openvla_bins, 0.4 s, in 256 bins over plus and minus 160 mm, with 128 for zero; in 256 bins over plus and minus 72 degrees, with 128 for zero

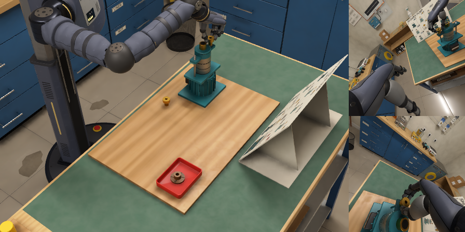R 132 -288 1749, 3 72 70, 77 -46 44, 19, tips 15 29 124, 24 62 125, 6 63 125, -9 40 59, -21 39 53. L 41 -598 1937, 3 71 70, -89 -30 34, 96, tips 15 12 123, 21 -106 124, 4 -106 125, -13 -107 122, -28 -104 102. Base. Camera 1261, -3 -71 -70

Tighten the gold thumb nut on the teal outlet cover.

128 128 128 130 182 182 11 128 128 128 128 128 128 128 128 128 128 129 127 128 129 127 128 128 128 128 128 128 255 128 128 128 128 128 128 128 128 128 128 128 128 128 128 128 128 128 128
